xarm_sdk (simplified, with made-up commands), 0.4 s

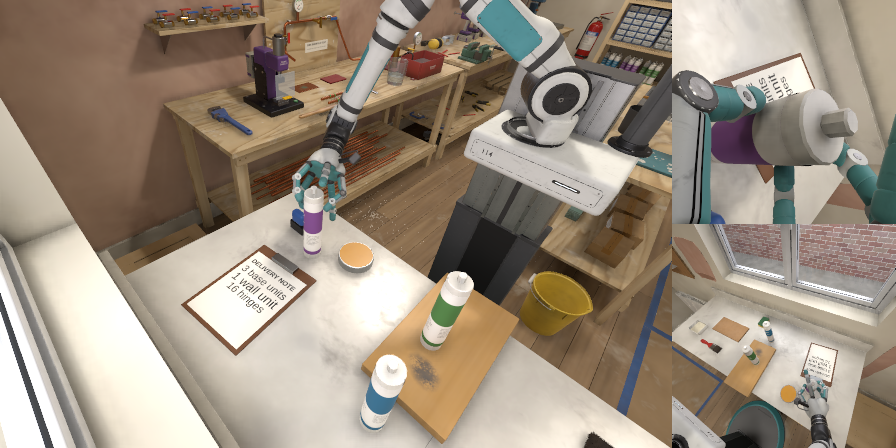R 504 -305 179, 77 41 -50, 47 -88 0, 57, tips 0 -35 145, 111 -36 131, 22 30 146, -22 30 145, -110 -36 131. Camera 957 178 708, -56 -49 -67, -71 71 7
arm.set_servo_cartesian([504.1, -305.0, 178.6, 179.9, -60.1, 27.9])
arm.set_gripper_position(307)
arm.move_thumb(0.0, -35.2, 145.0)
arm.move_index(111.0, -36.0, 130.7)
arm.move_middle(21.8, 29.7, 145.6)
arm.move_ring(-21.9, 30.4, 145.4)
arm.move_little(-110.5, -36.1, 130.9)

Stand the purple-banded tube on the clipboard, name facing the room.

arm.set_servo_cartesian([504.7, -305.1, 178.4, 179.9, -60.1, 27.9])
arm.set_gripper_position(332)
arm.move_thumb(0.0, -38.1, 146.0)
arm.move_index(112.2, -36.2, 130.0)
arm.move_middle(23.0, 31.3, 146.1)
arm.move_ring(-22.6, 32.0, 146.4)
arm.move_little(-112.7, -36.2, 129.0)
